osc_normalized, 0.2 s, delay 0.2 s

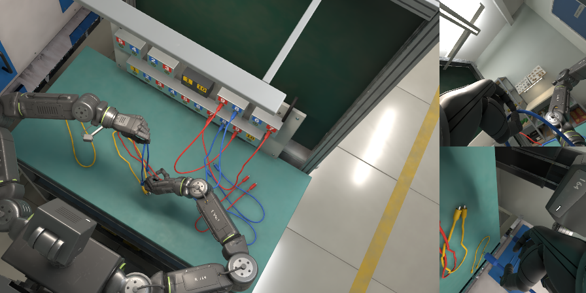R 434 -32 170, 42 84 -35, -91 38 -17, 14, tips 14 21 91, 14 58 92, 6 36 63, -8 34 56, -18 34 49. L 443 -13 416, 9 -73 -68, -14 67 -73, 0, tips 15 -30 91, 16 -43 92, 6 -38 53, -9 -36 47, -18 -35 42. Base. Camera 16 -312 1710, 38 8 -92, 49 -86 13

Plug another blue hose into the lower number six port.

[0.021, 0.039, -0.029, -0.004, -0.012, 0.001, 0.66, 0.000, 0.000, 0.000, 0.000, 0.000, 0.000, 0.000, 0.000, 0.000, 0.000, 0.000, 0.000, 0.000, 0.000, 0.000, 0.000, 0.000, 0.000, 0.000, 0.000, 0.000, 1.00, 0.000, 0.000, 0.000, 0.000, 0.000, 0.000, 0.000, 0.000, 0.000, 0.000, 0.000, 0.000, 0.000, 0.000, 0.000, 0.000, 0.000, 0.000]
